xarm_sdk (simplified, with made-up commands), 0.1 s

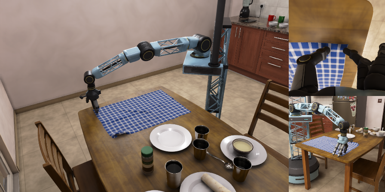R 824 545 30, 0 0 -100, 70 -71 0, 40, tips 0 -33 176, 30 124 157, 0 30 178, -30 125 157. Camera 0 1835 968, 26 -83 -50, -96 -27 -5
arm.set_servo_cartesian([824.2, 545.5, 30.2, 179.8, 0.1, 44.5])
arm.set_gripper_position(223)
arm.move_thumb(0.0, -33.2, 175.6)
arm.move_index(30.3, 124.0, 157.4)
arm.move_middle(0.0, 29.9, 178.1)
arm.move_ring(-30.3, 124.5, 156.7)

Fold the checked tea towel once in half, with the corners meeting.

arm.set_servo_cartesian([824.2, 545.9, 20.8, 179.8, -0.1, 44.5])
arm.move_thumb(0.0, -33.5, 175.3)
arm.move_index(30.3, 124.3, 157.1)
arm.move_middle(0.0, 30.1, 177.8)
arm.move_ring(-30.3, 124.6, 156.7)
